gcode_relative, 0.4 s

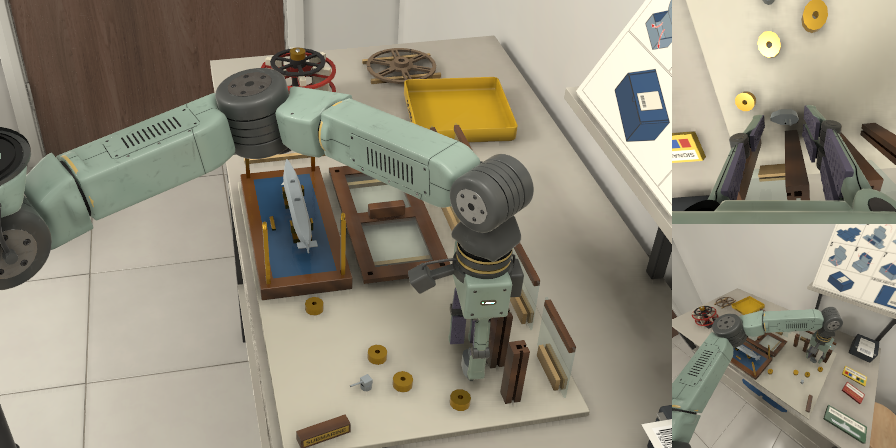R 788 -166 51, 1 0 -100, 13 99 0, 50. Base. Camera 458 -913 891, 16 76 -62, 98 -20 0

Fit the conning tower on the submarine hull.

G91 G1 X0.0 Y-0.5 Z-16.2
